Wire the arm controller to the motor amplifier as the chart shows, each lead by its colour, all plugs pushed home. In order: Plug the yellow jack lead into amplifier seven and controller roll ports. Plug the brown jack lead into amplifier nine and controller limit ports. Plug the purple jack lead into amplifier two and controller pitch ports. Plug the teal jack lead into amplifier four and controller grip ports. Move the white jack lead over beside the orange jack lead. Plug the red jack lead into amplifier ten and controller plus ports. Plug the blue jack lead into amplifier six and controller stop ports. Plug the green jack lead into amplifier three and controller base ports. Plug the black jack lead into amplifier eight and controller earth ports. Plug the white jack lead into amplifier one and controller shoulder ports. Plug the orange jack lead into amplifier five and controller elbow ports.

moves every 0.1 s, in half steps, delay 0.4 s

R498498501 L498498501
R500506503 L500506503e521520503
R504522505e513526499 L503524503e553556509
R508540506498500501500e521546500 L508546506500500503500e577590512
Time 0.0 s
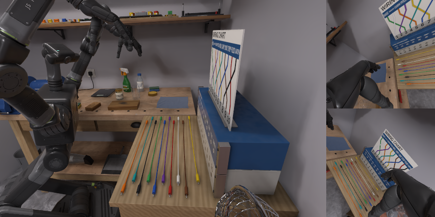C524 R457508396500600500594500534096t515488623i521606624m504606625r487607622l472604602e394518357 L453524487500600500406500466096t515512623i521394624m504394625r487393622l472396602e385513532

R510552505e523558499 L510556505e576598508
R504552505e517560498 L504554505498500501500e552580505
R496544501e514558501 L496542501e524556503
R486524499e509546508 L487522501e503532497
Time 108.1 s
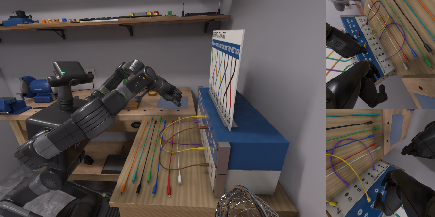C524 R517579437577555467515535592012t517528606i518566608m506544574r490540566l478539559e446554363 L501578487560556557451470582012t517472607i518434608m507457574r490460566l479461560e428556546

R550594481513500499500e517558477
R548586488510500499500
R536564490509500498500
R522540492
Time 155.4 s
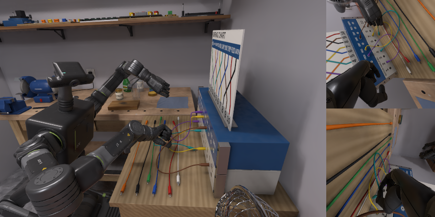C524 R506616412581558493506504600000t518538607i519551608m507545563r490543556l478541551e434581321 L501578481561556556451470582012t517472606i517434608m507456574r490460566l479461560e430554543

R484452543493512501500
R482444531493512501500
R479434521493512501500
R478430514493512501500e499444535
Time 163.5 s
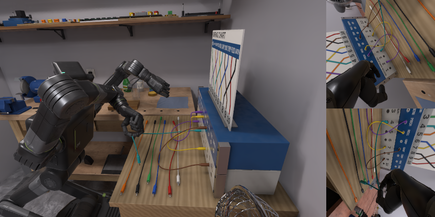C524 R465595396496558419599510502000t517539608i519550607m507545563r490543556l478541551e430536362 L501578481561556556451470582012t517472606i517434608m507456574r490460566l479461560e430554543

R508526525500496497500
R512526532500494497500
R513528534500492497500
R513532531500492497500e515512535
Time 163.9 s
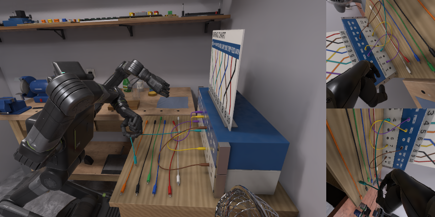C524 R463598399491558419599510496000t517539608i519550607m507545563r490543556l478541551e432537367 L501578481561556556451470582012t517472606i517434608m507456574r490460566l479461560e430554543

R512536526502492496500
R511538525500492494500
R510540523500494494500e529534525
R508540522502496496500e539546517
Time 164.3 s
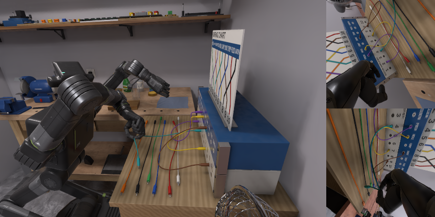C524 R465604405495558419600509500000t517539608i519550607m507545563r490543556l478541551e436539373 L501578481561556556451470582012t517472606i517434608m507456574r490460566l479461560e430554543

R507540515502496496500e542556509
R505538512e538554507
R502534509e531548508
R502522506500500497500e521534506
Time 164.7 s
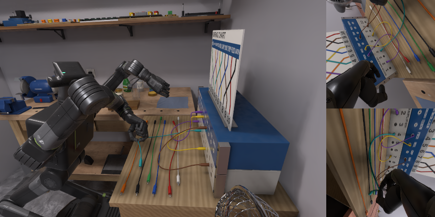C524 R468612411501558419600506505000t517539608i519550607m507545563r490543556l478541551e439543379 L501578481561556556451470582012t517472606i517434608m507456574r490460566l479461560e430554543

R500512503e513520502
hold
hold
hold
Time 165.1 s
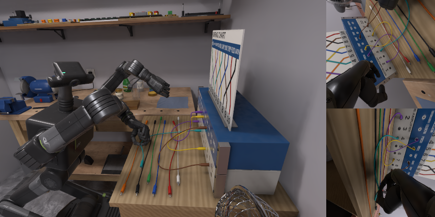C524 R470620414503559419600504507000t517539608i519550607m507545563r490543556l478541551e447553381 L501578481561556556451470582012t517472606i517434608m507456574r490460566l479461560e430554543

hold
hold
R492490497500506500500
R488484495500512500500
